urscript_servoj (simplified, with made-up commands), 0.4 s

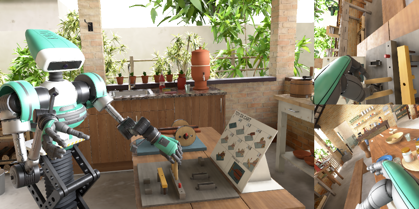R joints 16 7 9 137 -12 -74 86, 523 -327 351, 91 23 -34, 27 -96 8, 96, tips 15 -12 123, 21 106 124, 4 106 125, -13 107 122, -28 104 102. L joints 43 15 -41 91 -8 -90 14, 590 148 120, 10 55 -83, -99 17 0, 10, tips 15 -29 124, 15 -65 125, 6 -43 74, -10 -40 66, -21 -39 59. Torso joints 287. Base. Camera 1150 -837 603, -54 82 -19, 84 54 -4
right: servoj([0.2801, 0.1272, 0.1617, 2.3914, -0.2109, -1.2996, 1.4942])
right: rq_move(0)
right: set_thumb([0.015, -0.012, 0.123])
right: set_index([0.021, 0.106, 0.124])
right: set_middle([0.004, 0.106, 0.125])
right: set_ring([-0.013, 0.107, 0.122])
right: set_little([-0.028, 0.104, 0.102])
left: servoj([0.7545, 0.2537, -0.7202, 1.5921, -0.1401, -1.5673, 0.2369])
left: rq_move(229)
left: set_thumb([0.015, -0.029, 0.124])
left: set_index([0.015, -0.065, 0.125])
left: set_middle([0.006, -0.043, 0.074])
left: set_ring([-0.010, -0.040, 0.066])
left: set_little([-0.021, -0.039, 0.059])
set_torso([0.287])
set_base([0.000, 0.000, 0.0000])

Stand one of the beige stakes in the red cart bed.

left: rq_move(255)
left: set_thumb([0.015, -0.037, 0.124])
left: set_index([0.016, -0.056, 0.126])
left: set_middle([0.006, -0.044, 0.074])
set_base([0.000, 0.000, -0.0003])
